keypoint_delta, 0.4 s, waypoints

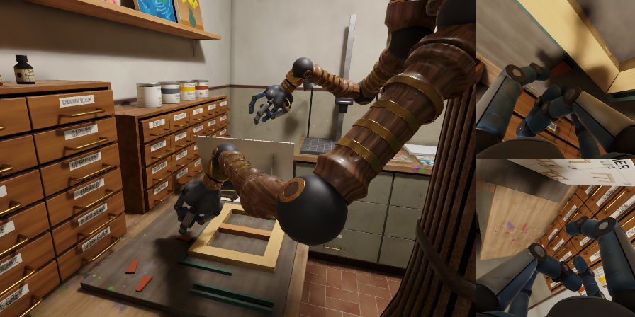R 107 216 1299, -52 79 33, -67 -61 42, 6, tips 0 34 122, 35 0 179, 0 60 179, -35 0 179. L -154 492 842, -45 89 13, 85 47 -25, 0, tips 0 -34 121, 25 0 180, 0 -2 161, -20 0 179. Base. Camera 1423, 1 29 96, 100 -2 0

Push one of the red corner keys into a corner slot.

R500500500503503498497497502t500500500i500500499m500500500r499501500 L500503500t500500500i495500498m500511493r500500500 B500500500
